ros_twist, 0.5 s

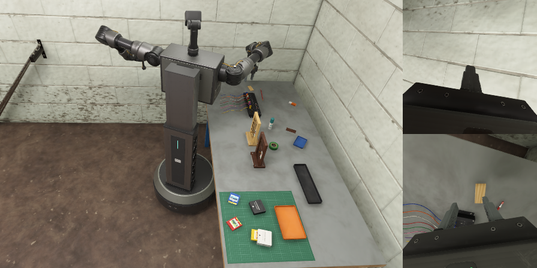R 636 -291 89, 0 0 -100, 76 -64 0, 56. L 446 509 188, 87 1 -49, -1 100 0, 0. Base. Camera -1372 -513 1331, 69 20 -69, 34 -94 6

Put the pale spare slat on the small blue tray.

right_twist: {linear: {x: 0.027, y: -0.050, z: -0.029}, angular: {x: -0.01, y: -0.01, z: -0.38}}
right_gripper: {position: 0.056}
left_twist: {linear: {x: 0.000, y: 0.000, z: 0.000}, angular: {x: 0.00, y: 0.00, z: 0.00}}
left_gripper: {position: 0.000}
cmd_vel: {linear: {x: 0.000, y: 0.000}, angular: {z: 0.000}}
